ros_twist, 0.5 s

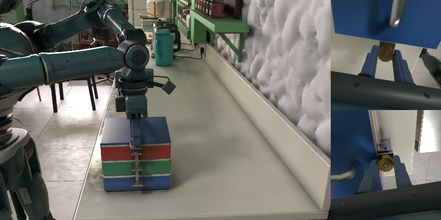R 538 -271 165, 0 0 -100, 30 -95 0, 26. L 497 -63 166, 1 0 -100, -99 -14 -1, 26. Base. Camera 706 -1072 534, -11 93 -34, 99 12 0

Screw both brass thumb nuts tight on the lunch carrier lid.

right_twist: {linear: {x: 0.000, y: 0.000, z: 0.000}, angular: {x: 0.00, y: 0.00, z: -1.00}}
right_gripper: {position: 0.000}
left_twist: {linear: {x: 0.001, y: -0.001, z: 0.000}, angular: {x: 0.00, y: 0.00, z: -1.00}}
left_gripper: {position: 0.000}
cmd_vel: {linear: {x: 0.000, y: 0.000}, angular: {z: 0.000}}
